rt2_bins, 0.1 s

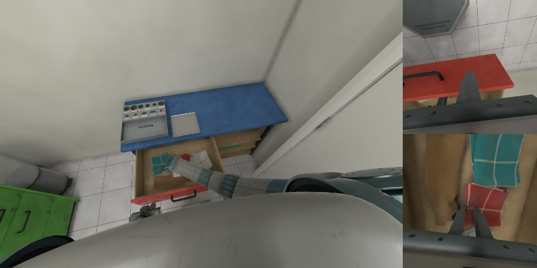R 465 68 634, 21 -3 -98, 97 -9 22, 22. L 250 227 735, 42 0 -91, 0 100 0, 0. Base. Head -12 58. Camera 120 -12 1608, 52 -11 -85, -21 -98 0

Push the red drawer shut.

0 128 128 129 128 129 128 199 128 128 128 128 128 128 255 128 128 128 128 128
